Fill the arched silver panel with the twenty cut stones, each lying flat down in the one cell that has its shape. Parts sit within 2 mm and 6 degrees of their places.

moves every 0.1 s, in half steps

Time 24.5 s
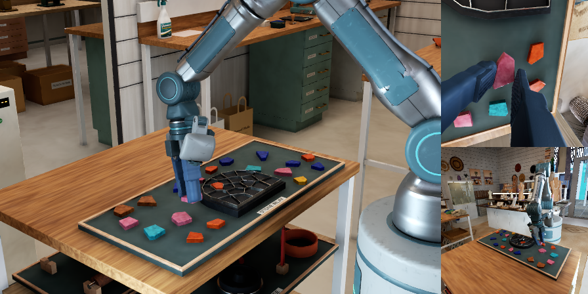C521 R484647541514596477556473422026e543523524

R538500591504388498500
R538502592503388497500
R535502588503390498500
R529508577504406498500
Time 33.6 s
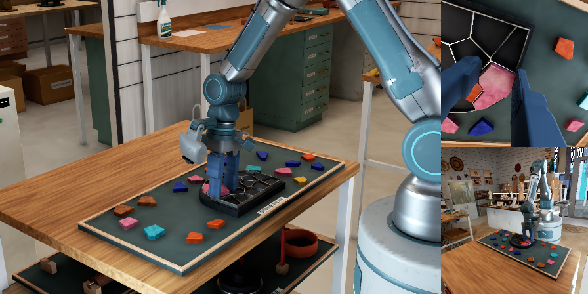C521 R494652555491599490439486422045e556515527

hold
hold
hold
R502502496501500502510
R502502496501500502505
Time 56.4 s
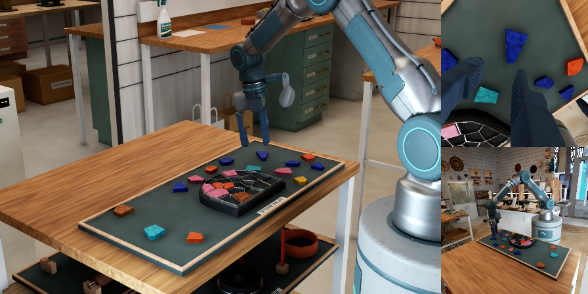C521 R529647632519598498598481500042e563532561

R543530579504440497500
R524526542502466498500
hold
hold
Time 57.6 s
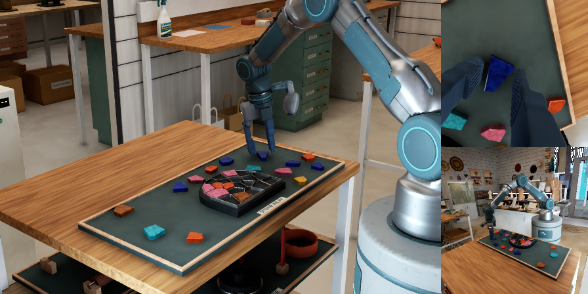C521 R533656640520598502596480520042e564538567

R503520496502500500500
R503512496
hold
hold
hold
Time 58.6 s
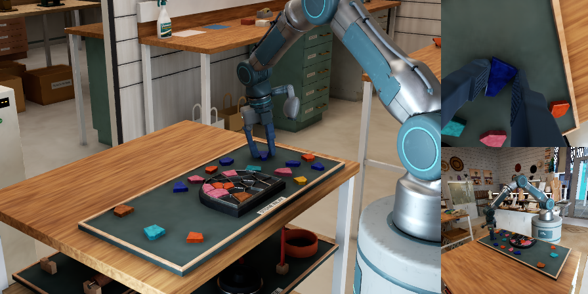C521 R533658640519598503596480520033e563539568

hold
hold
R503500496
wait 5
R503498496
hold
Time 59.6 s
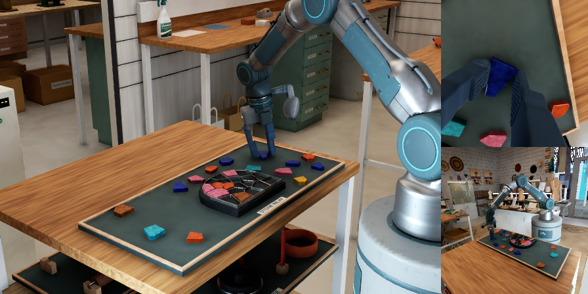C521 R533658640519598503596480520033e563539568

hold
hold
R501478496
R501454494
R495440479500496500500
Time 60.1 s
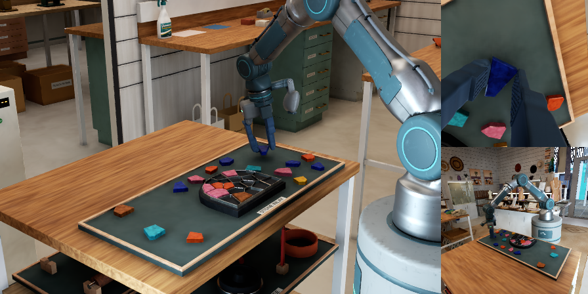C521 R533654640519598503596480520033e564537566

R488448456500490500500
R478468424500482498500
R470488397500476498500
R464500384500472500500
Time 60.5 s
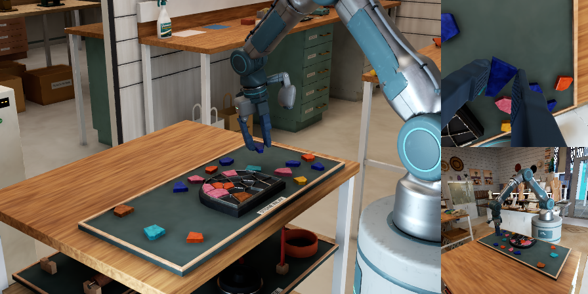C521 R528647623520598507592479533033e564527556

R461500380500472500500
R463500381498472499500
R464500381498472499500
R464500382498472499500
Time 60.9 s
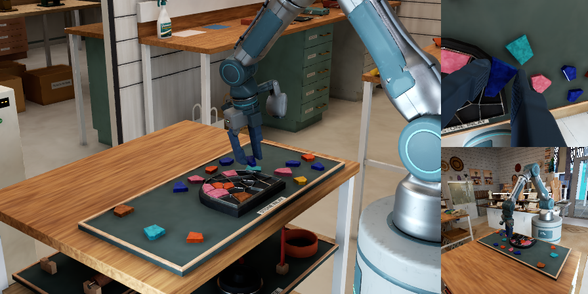C521 R521647603518598510585479548033e561519542

R463500381498472499500
R461500382497472501500
R461502381499472502500
R463500382499472502500
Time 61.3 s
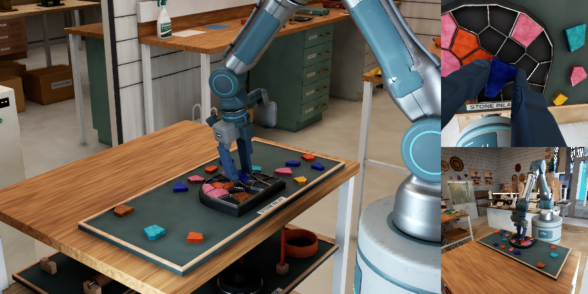C521 R513647579516598514573479564033e559514530

R463502385500472500500
R469508402498476499500
R477516426497482500500
R488514459499490501500
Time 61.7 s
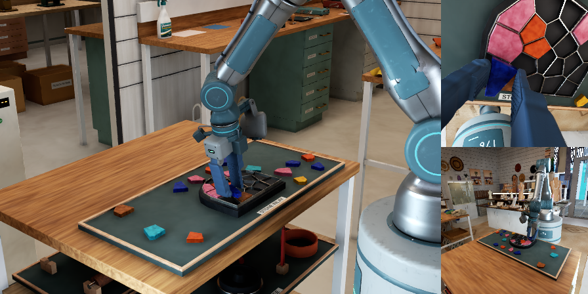C521 R506649558514598516560478577033e556513520

R496506484
hold
hold
hold
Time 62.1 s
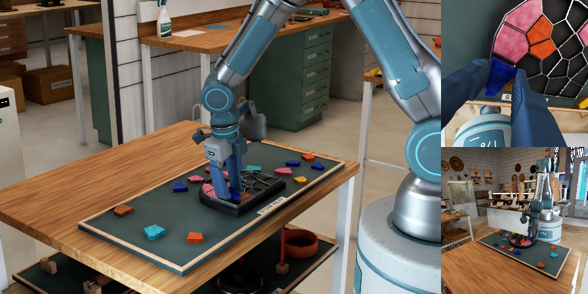C521 R506649558513598516560479577033e556513519

R502508496500500500500
R503514497
R503516497
R502512499
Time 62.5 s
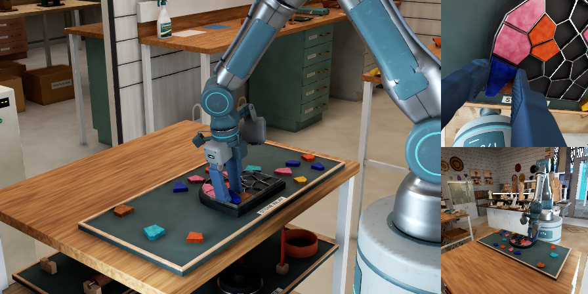C521 R506651558513598516560479577033e555514520

R502510496
hold
R503504497
hold
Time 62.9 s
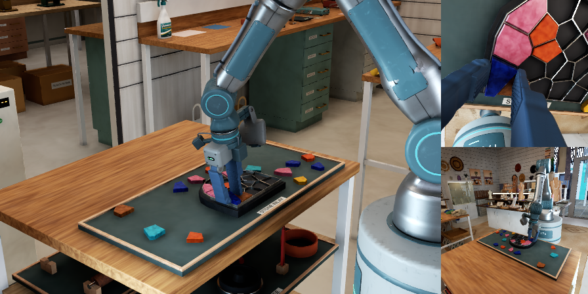C521 R506652558513598516560479577033e554514520

hold
hold
R502502496500498500510
R502502496500498500506
hold
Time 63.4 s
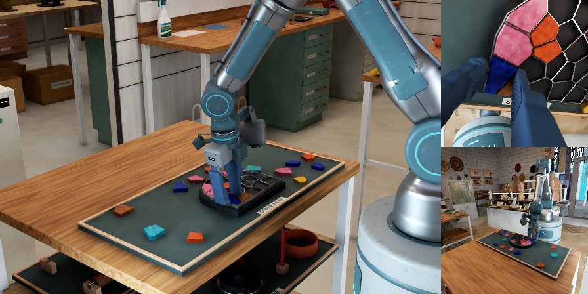C521 R506652558513598516560479578040e554514520

hold
hold
hold
R503488500
R502476499500498500497
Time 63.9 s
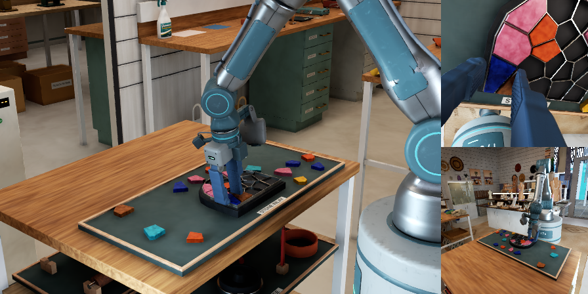C521 R506651558513598516559479578039e554514520

R491468481500490500500
R474474454498480501500
R451484418498462501500
R435496394497446502500
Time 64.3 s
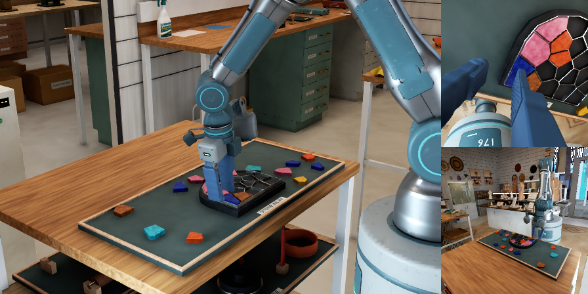C521 R500646547510598517543480588036e556511515

R428500380497438502500
R428506382495438503500
R440522398494448502500
R454540421496462501500
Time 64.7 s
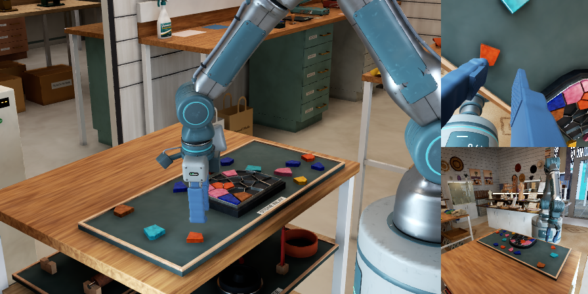C521 R486648525502598517506483598036e551513505

R475534455498480500500
R490516481
hold
hold
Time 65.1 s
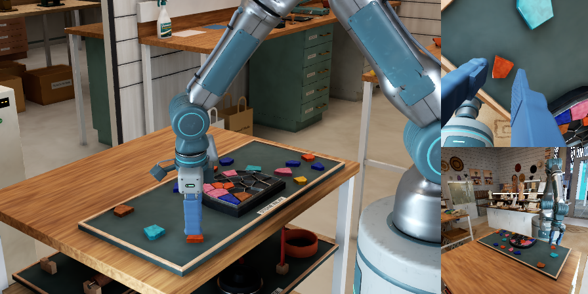C521 R484651522501599517501483599036e547515502

hold
hold
R502504498
hold
hold
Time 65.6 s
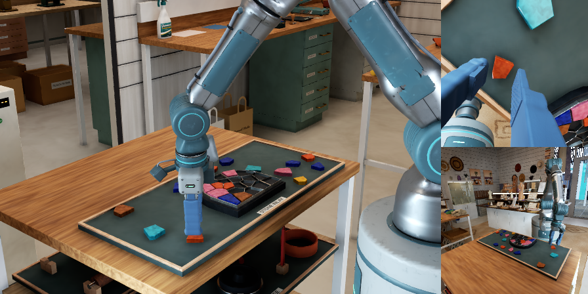C521 R484652522501599517501483599036e547516502

hold
R502518500500498500500
R502532500
R502538500
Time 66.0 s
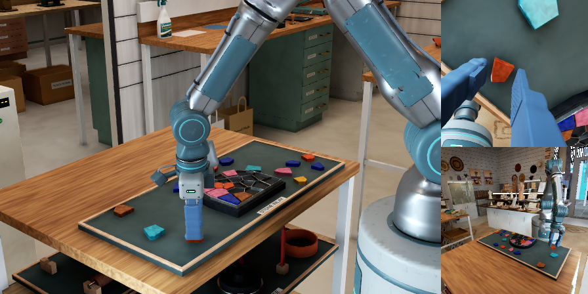C521 R484656522501599516500484599036e545517503

R502528498
R502520498
R502512498
hold
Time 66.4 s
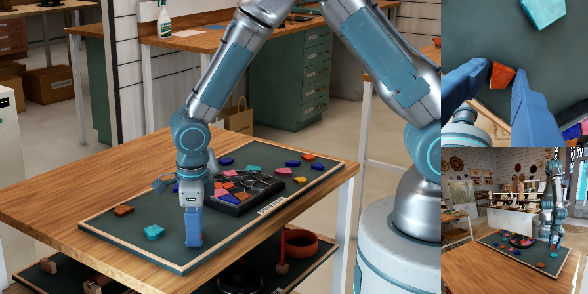C521 R484659522501599516500484599036e542519503

R502504496
hold
R502502496500500500481
hold
R502502498
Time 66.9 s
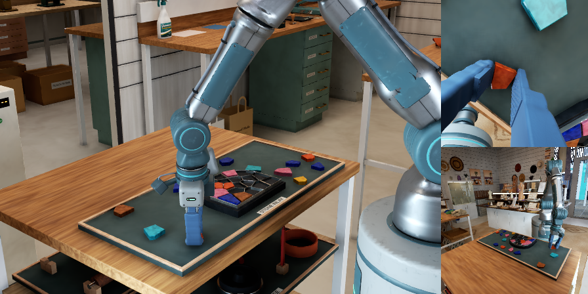C521 R484659522501599516500484599028e542519503

hold
hold
hold
R502480496
R502456500500502502500
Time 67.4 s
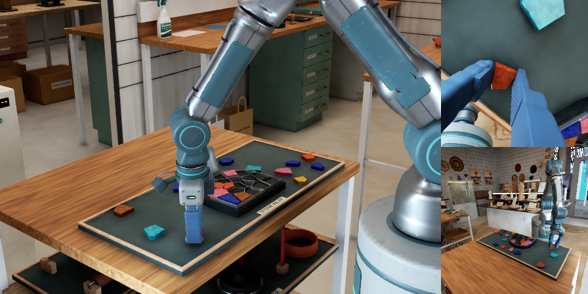C521 R484657522501599516500484599028e543519503

R507442514500518500500
R514446533500538500500
R517468561500570498500
R525488585500596498500
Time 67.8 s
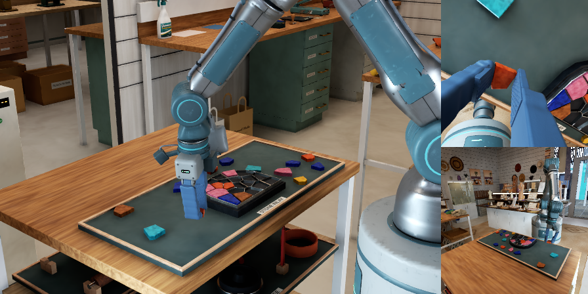C521 R486648531506599514534485593028e549514506

R529502598501610497500
R531502599502614499500
R531502597502614499500
R528500596501612498500
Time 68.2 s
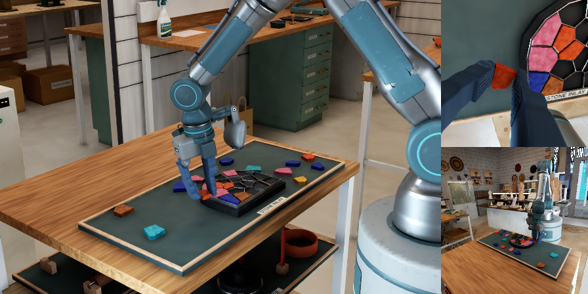C521 R492648552515599505591484540028e548517519

R527500597503612499500
R526500596502612499500
R526500596502612498500
R525502593500608500500
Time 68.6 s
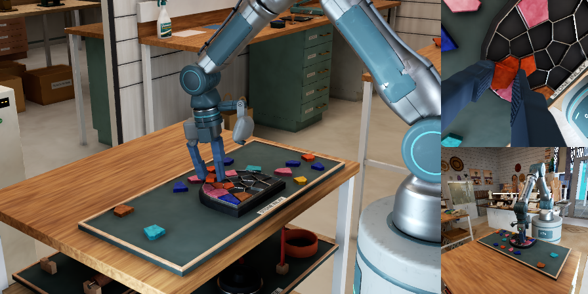C521 R497648573515599492591483463028e550521532

R521510579500592500500
R516514560500570500500
R508512529502538499500
R503506508503514500500
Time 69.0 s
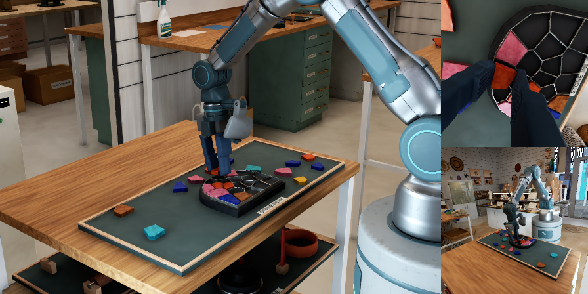C521 R499650584511598486568482429028e552525542

hold
R501500496
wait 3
R502500494
hold
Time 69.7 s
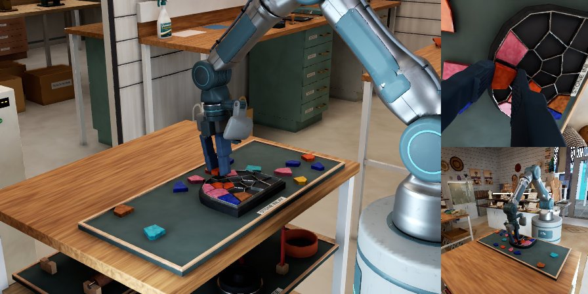C521 R499650583511599487568483429028e552525542

hold
hold
R503506497
R503514497
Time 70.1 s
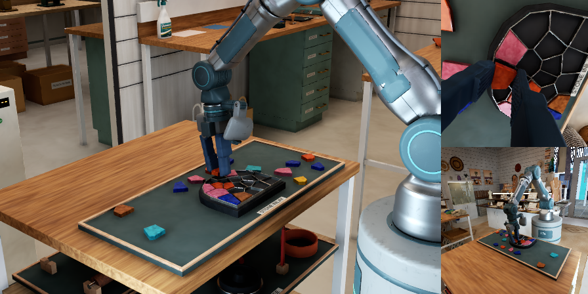C521 R500650583511599487568483429028e552525542

R503516497
R501512498
R501508498
R501506496
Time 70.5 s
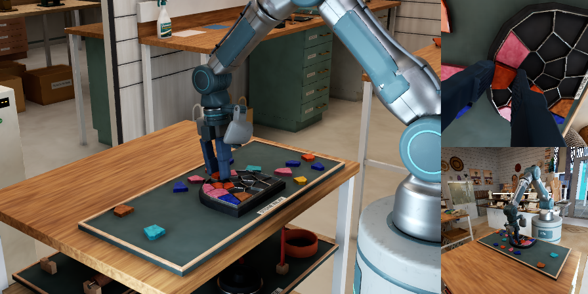C521 R500653583511599487568483429028e551526543

R501504496
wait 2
R503500497500500500510
R503500497500500500505
hold
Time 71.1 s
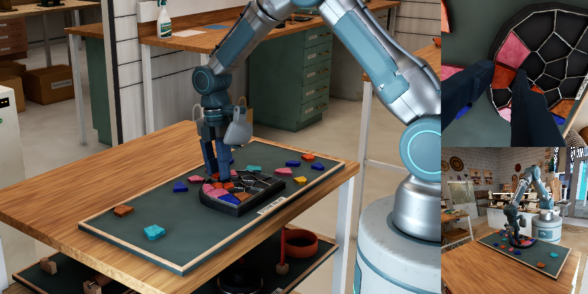C521 R500653583511599487568483429034e551526543

hold
hold
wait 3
R502500494
R504498493
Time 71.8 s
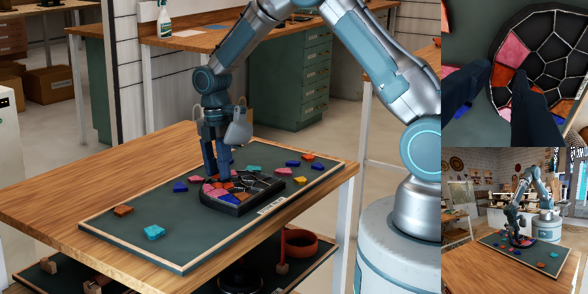C521 R500653583511599487568483429033e551526543

R505488494
R504476498500496500516
R506468521500482500500
R507468549502462501500
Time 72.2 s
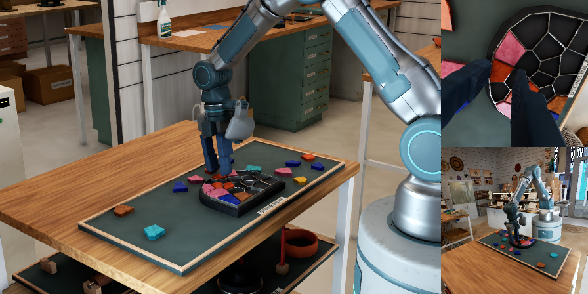C521 R500649584511599487571483432034e552525542

R516480590501432501500
R524492620501406501500
R528502638501392502500
R527504637501392502500
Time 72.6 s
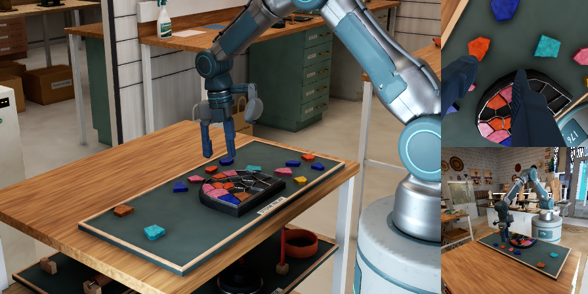C521 R504646607515599495597485483049e553530550

R523520614502408502500
R520532586504430502500
R512528546504460501500
hold
